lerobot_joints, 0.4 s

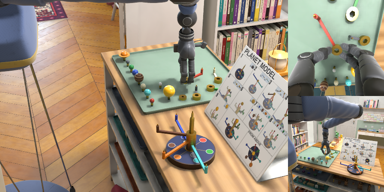R joints 92 17 -115 95 -66 0 -100, 747 0 50, 0 -1 -100, -5 -100 1, 21, tips 0 -22 175, 15 23 178, -15 21 176. Torso joints 777. Base. Camera 273 -1669 1047, 15 83 -53, 98 -18 -1
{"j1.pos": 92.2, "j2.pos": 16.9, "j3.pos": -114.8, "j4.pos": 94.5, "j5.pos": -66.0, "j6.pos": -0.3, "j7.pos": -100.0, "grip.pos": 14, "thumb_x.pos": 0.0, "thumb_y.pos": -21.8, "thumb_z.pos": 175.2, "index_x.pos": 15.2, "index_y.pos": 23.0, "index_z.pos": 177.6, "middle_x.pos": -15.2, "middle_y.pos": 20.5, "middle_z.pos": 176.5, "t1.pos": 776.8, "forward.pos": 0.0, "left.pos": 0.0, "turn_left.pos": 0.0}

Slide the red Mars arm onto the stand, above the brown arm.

{"j1.pos": 92.7, "j2.pos": 17.1, "j3.pos": -114.5, "j4.pos": 94.9, "j5.pos": -66.5, "j6.pos": 0.1, "j7.pos": -99.8, "grip.pos": 4, "thumb_x.pos": 0.0, "thumb_y.pos": 2.2, "thumb_z.pos": 164.8, "index_x.pos": 15.2, "index_y.pos": 1.3, "index_z.pos": 169.6, "middle_x.pos": -15.2, "middle_y.pos": 4.0, "middle_z.pos": 170.6, "t1.pos": 777.0, "forward.pos": 0.0, "left.pos": 0.0, "turn_left.pos": 0.0}
